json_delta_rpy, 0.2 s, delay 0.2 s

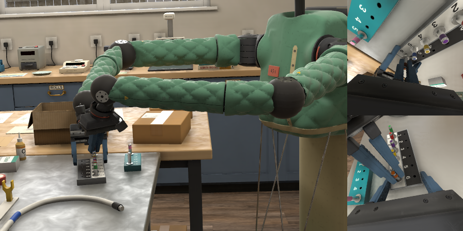R 986 -21 19, 33 62 -71, 88 -47 0, 80. L 977 -8 56, 2 -43 -90, 100 4 0, 8. Camera 1784 1501 511, -58 -79 -21, -80 60 -4

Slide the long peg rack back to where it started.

{"right": {"position": {"x": 0.0, "y": 0.2, "z": 0.0}, "grip": 0.63}, "left": {"position": {"x": 0.2, "y": 1.0, "z": -0.8}, "grip": 0.00}}
